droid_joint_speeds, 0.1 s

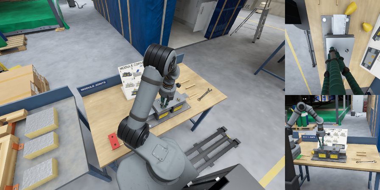R joints -26 87 29 113 -11 44 155, 370 -232 960, 1 -1 -100, 74 67 0, 18. Torso joints 807. Base. Camera 9 132 1637, 58 -31 -76, -47 -88 0

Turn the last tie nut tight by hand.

[-0.02, 0.00, 0.00, 0.01, -0.03, -0.02, 0.11, 0.92, 0.000, 0.000, 0.000, 0.00]
